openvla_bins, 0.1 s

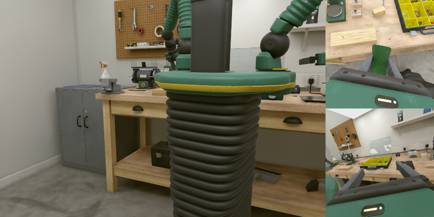R 675 -208 1073, 6 -11 99, 100 -2 -6, 110. L 104 -236 1588, 29 78 55, 70 22 -68, 48. Base. Camera 879, -1 -98 -17

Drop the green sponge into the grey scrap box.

128 128 128 128 128 128 255 128 128 128 128 128 128 106 128 128 128
